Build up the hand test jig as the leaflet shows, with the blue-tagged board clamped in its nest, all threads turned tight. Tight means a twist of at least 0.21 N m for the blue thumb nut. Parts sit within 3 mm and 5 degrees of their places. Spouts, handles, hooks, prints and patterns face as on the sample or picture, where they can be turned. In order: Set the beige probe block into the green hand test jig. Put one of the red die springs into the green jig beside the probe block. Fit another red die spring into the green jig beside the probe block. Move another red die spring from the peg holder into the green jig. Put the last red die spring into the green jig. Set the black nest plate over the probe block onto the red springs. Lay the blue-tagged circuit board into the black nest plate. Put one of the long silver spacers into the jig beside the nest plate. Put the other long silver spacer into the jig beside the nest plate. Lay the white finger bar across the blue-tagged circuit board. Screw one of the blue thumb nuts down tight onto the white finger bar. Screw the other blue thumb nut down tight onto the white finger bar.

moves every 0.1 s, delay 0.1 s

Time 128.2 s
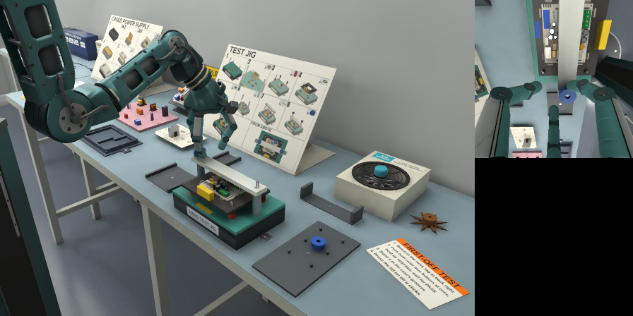C528 R480606471500600498402500478052t500468652i533519654m472516652e422564418

R471500476502497500500
R497500465500497500500i495497498
R523501471499497501500i499499499
R534502494499498501500t500509498
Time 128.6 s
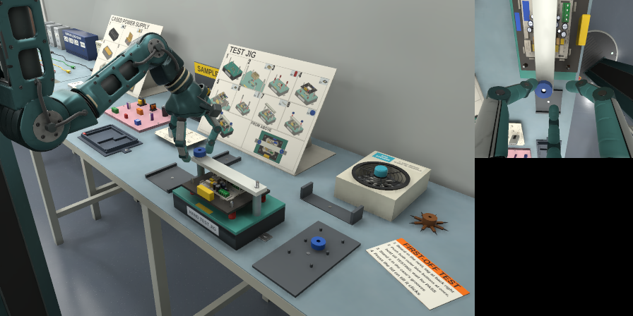C528 R473606463501600500404501474050t500464654i527516652m473516652e415564410

R531500520500497500500t500503499
R509499535500497499500m503498500
R485500533500497499500t500499500m507496499
R467501510500497500500m502499500
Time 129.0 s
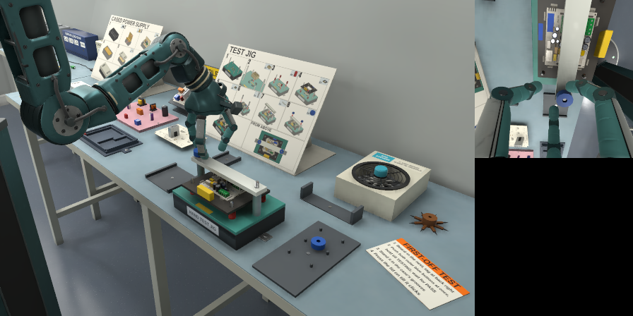C528 R480607470500600499405500470048t500469652i528516652m471516653e421564417

R464500486501497501500
R485500469501498500500i491495499
R511499467501497500500i497498500
R531501481499498501500t500505499i499500500
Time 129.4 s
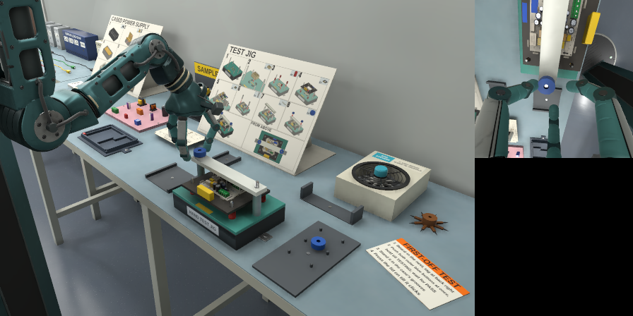C528 R472606465501600500406501465051t500462654i527516652m473516653e415564410

R536501506500497500500t500506499
R520500529500497499500t500502500
R498500537500497499500
R474501522499497500500m506497499
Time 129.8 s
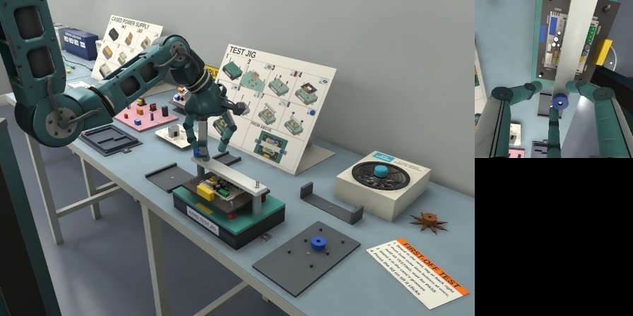C528 R481607469500600500408500461049t500469653i527516652m470517653e419564415

R464500498500497500500m502499500
R472501475501498501500
R496499464501498500500t500499500i493496499
R522500474500497500500i498499500
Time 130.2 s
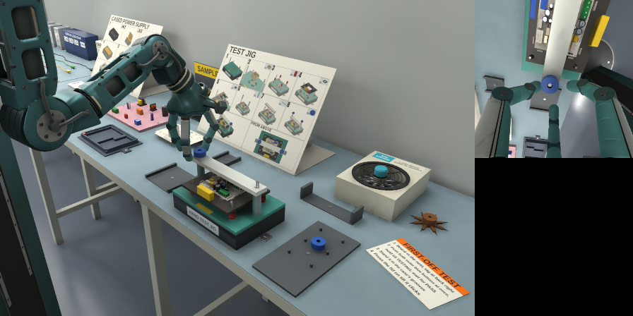C528 R471607467501600501410501457050t500464654i528516653m473516653e415564410

R535502492499497501500t500507498
R524501514500497500500
R503499526500497499500m501499499
R491500517m507496498
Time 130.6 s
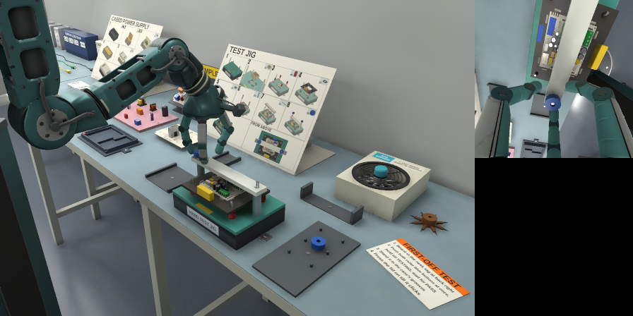C528 R480607465500600500412500453050t500468652i527515653m468519654e417564413

R488500502
R491500493
hold
hold
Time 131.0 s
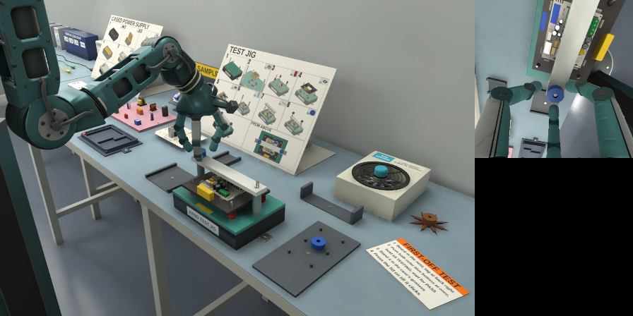C528 R476607467501600500412501452046t500469652i527515653m473516652e417564412

hold
hold
hold
R499500500
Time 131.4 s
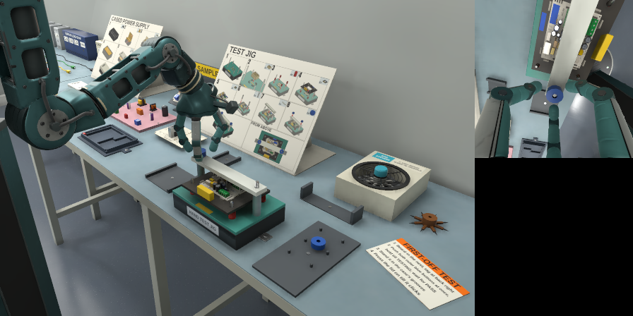C528 R476607467501600500412500452046t500469652i527515653m473516652e416564412

R499500500
hold
hold
R500500508
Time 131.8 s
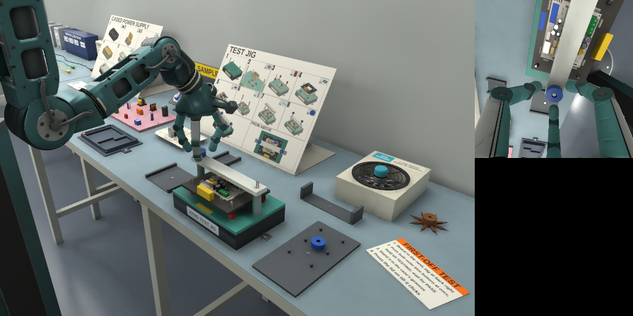C528 R476607467501600500412500452046t500469652i527515653m473516652e416564412

R498500512
R486500505
R477500493
R490500478
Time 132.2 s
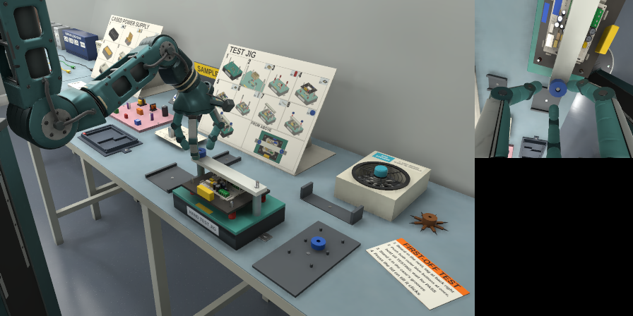C528 R473607469501600500412500452047t500469652i528516653m473516652e417564412

R513500471
R531501483
R535501506
R519500529
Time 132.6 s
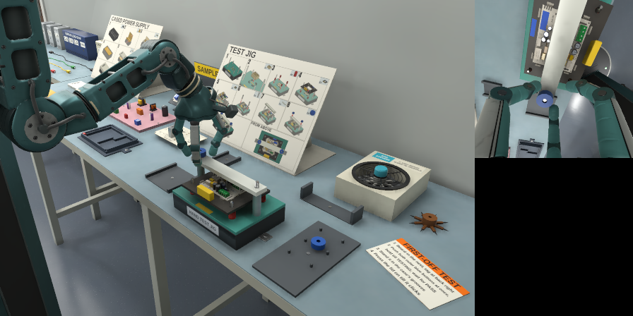C528 R478607463500600500412500452048t500468652i527516653m471517653e414564410

R498499538
R474501522m506496499
R465500498m502499500
R476500480i492495498
